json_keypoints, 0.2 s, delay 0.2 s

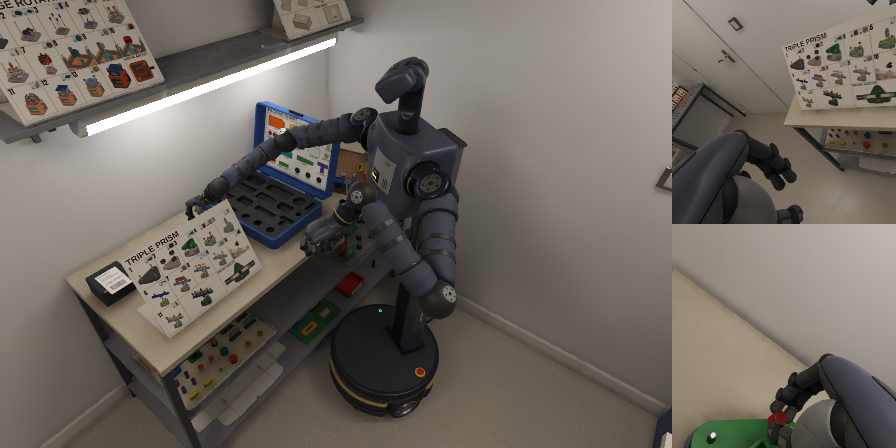R 715 -420 94, 19 5 -98, 62 -78 8, 6, tips 16 36 123, 23 57 125, 5 55 125, -10 43 56, -22 42 51. L 429 219 386, 0 0 -100, -95 30 0, 21, tips 15 -29 125, 24 -65 125, 7 -65 125, -10 -41 66, -21 -39 60. Base. Camera 743 1012 1192, -32 -70 -64, -92 40 2
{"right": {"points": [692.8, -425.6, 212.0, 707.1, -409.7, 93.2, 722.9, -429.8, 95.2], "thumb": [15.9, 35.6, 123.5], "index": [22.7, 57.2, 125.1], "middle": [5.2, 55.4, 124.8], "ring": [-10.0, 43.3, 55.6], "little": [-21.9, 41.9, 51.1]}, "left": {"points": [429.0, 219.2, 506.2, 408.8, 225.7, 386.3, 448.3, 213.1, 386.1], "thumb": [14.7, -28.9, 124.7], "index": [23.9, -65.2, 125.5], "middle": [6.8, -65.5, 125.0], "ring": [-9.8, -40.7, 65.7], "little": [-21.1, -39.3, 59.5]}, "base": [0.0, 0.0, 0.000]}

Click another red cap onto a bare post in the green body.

{"right": {"points": [661.6, -471.6, 211.5, 678.6, -459.1, 92.9, 689.9, -475.5, 94.5], "thumb": [14.7, 55.1, 116.0], "index": [21.5, 46.5, 120.6], "middle": [5.5, 44.3, 119.0], "ring": [-10.1, 43.6, 55.3], "little": [-21.3, 41.1, 51.4]}, "left": {"points": [430.2, 216.8, 506.0, 410.0, 223.5, 386.1, 449.4, 210.6, 385.9], "thumb": [14.6, -28.4, 124.9], "index": [24.1, -65.6, 125.8], "middle": [6.8, -65.3, 124.9], "little": [-21.7, -39.4, 59.0]}, "base": [0.0, 0.0, 0.060]}
